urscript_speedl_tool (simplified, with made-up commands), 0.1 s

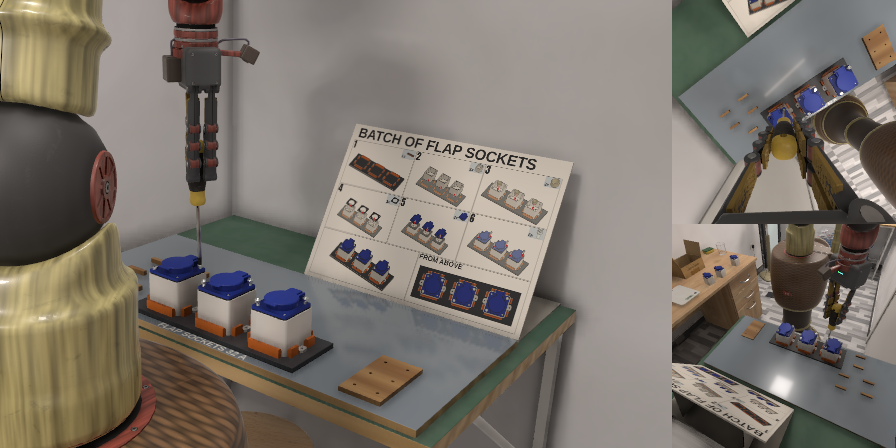R -196 307 1187, 0 100 0, 41 0 -91, 31. Camera 559, 1 31 95, 100 -5 0

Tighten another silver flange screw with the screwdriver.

speedl(in_tool([0.000, 0.000, 0.000, -0.01, 0.04, 2.05]), a=5)
rq_move(213)
